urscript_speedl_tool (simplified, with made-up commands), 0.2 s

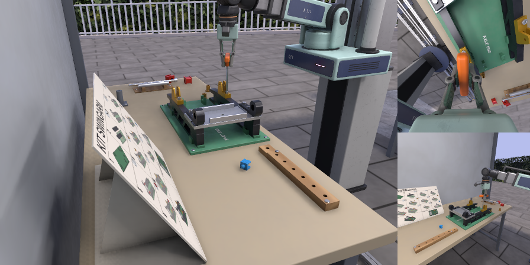R 99 231 1093, 0 100 1, -99 0 12, 16. Base. Camera 1237, -1 43 91, 100 3 0

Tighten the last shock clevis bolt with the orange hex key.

speedl(in_tool([0.000, -0.001, -0.004, 0.03, 0.00, 2.03]), a=5)
rq_move(254)
set_base([0.000, 0.000, 0.00])
